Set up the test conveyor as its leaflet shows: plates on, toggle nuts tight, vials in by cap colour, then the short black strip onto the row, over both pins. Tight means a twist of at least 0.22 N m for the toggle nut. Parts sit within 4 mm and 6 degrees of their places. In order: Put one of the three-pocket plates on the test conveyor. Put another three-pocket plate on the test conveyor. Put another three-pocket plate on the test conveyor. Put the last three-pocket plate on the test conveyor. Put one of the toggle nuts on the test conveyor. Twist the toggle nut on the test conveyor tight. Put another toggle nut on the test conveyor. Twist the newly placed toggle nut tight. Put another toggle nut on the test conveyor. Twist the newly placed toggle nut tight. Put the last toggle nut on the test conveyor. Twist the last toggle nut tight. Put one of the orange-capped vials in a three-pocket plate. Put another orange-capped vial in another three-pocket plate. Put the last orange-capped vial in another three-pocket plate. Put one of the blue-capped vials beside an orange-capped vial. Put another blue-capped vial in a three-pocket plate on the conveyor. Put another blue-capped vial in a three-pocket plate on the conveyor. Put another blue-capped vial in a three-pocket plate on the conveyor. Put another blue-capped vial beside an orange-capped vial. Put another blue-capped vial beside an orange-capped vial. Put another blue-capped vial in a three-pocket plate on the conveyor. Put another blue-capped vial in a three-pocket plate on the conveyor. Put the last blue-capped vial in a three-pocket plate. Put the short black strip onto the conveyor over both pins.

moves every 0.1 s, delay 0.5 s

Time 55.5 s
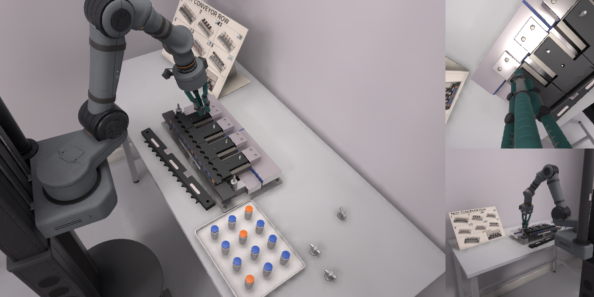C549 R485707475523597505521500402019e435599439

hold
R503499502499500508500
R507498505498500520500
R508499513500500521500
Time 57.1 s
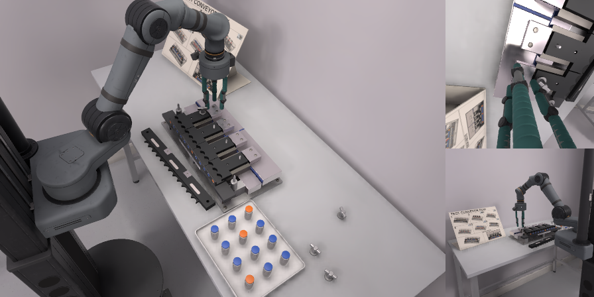C549 R499706481500600500502500400044e458610446

R492502528
R504501521
R513500515
R518500508
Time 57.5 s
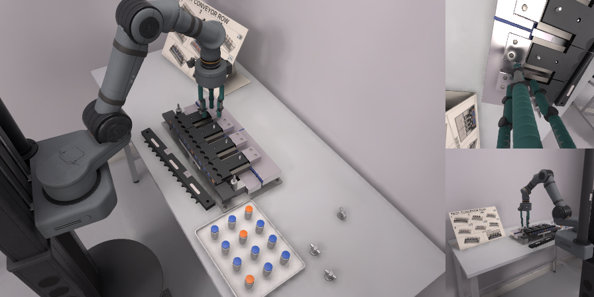C549 R489706474501600501503501400044e450604441

R519500500
R523500492
R529500487
R515500477
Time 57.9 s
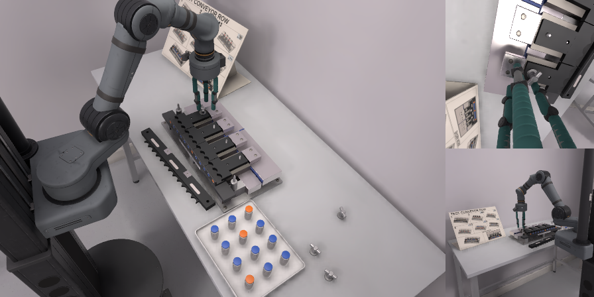C549 R489706483500600499503499400044e451607447

R485500466
R466499479
R464498507
R477501526
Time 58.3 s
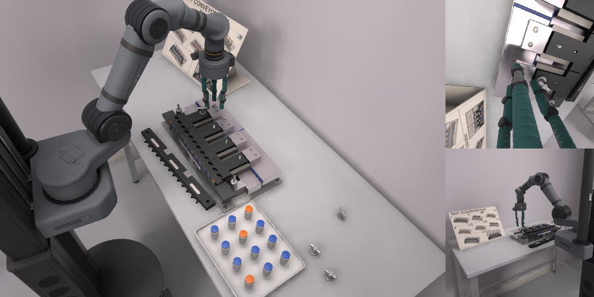C549 R499706481500600500503500400044e458610446

R491502528
R504501521
R513500514
R518500506
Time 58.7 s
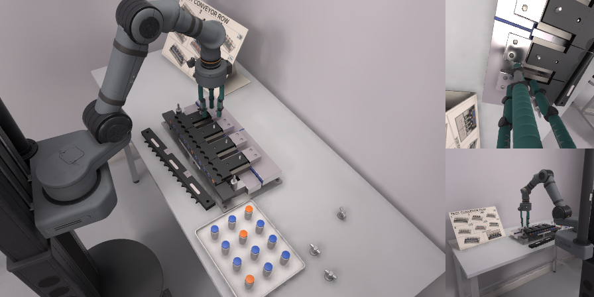C549 R489706474501600501503501400044e450604441

R519500500
R523500493
R529500488
R515500477
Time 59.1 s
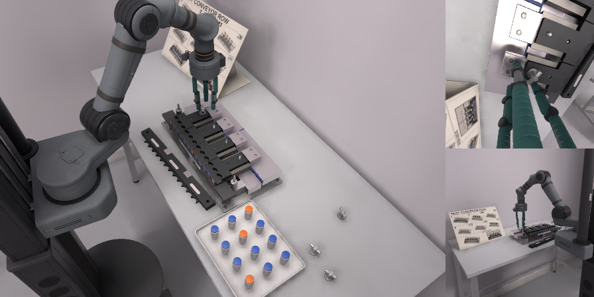C549 R489706483500600500503500400044e451607447

R486500465e483483480
R466499477
R463498507
R477500526
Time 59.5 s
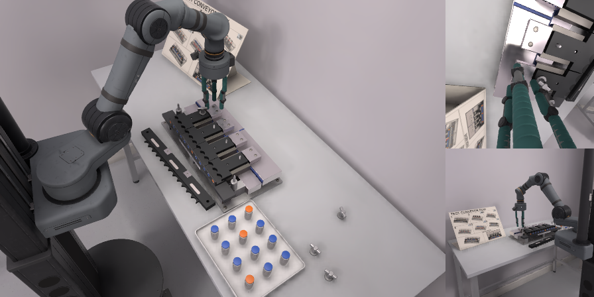C549 R498706482500600500503500400044e458610446

R492502527
R504501521500500501500
R512500515
R517500507
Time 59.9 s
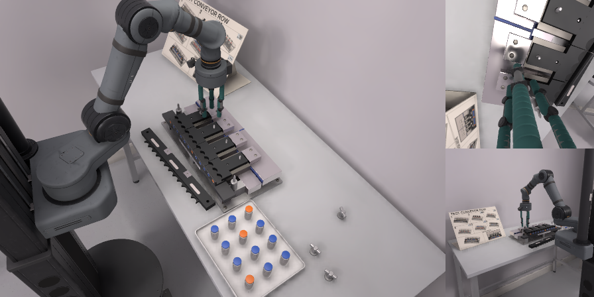C549 R489706474501600501503501400044e449604442

R519501499
R523500493
R529500488
R515500477
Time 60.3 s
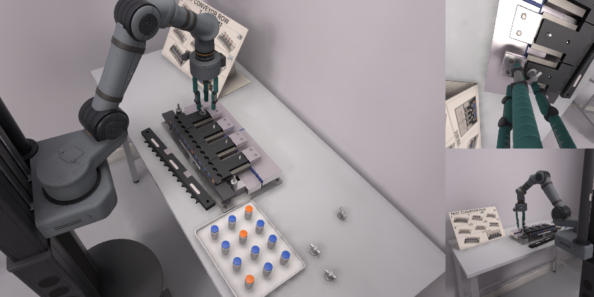C549 R489706483500600499503500400044e451608447

R485500465
R466499478
R464498507
R477501526
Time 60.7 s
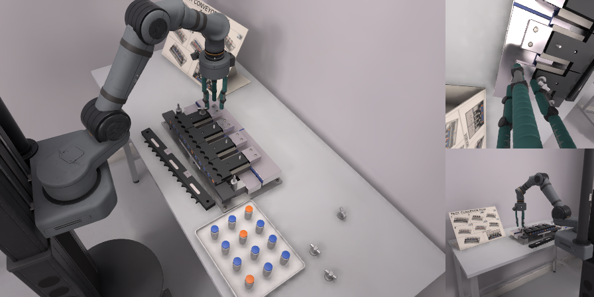C549 R499706482500600500503500400044e457610447

R492502528
R504501521
R513500515
R518500507
